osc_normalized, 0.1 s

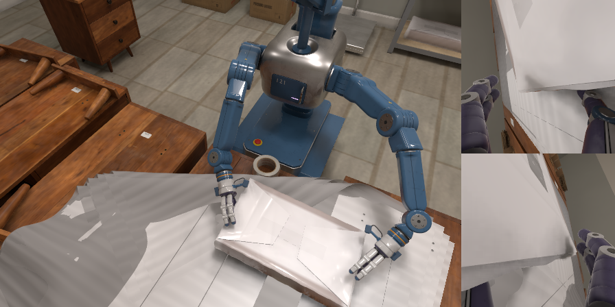R 780 65 84, 68 63 -38, 51 -3 86, 122, tips 0 -71 145, 12 68 146, -12 68 147. L 749 483 78, 74 -40 -54, -50 20 -84, 121, tips 0 70 146, 12 -68 147, -12 -68 147. Camera 1233 292 1056, -56 -30 -77, -47 88 0

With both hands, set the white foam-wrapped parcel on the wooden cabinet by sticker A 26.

[-0.001, 0.008, -0.002, -0.035, -0.023, 0.012, -0.91, 0.000, 0.010, -0.002, 0.000, 0.000, 0.000, 0.000, 0.000, 0.000, 0.000, 0.000, 0.000, 0.000, 0.000, 0.000, -0.90, 0.000, -0.006, -0.003, 0.000, 0.000, 0.000, 0.000, 0.000, 0.000]
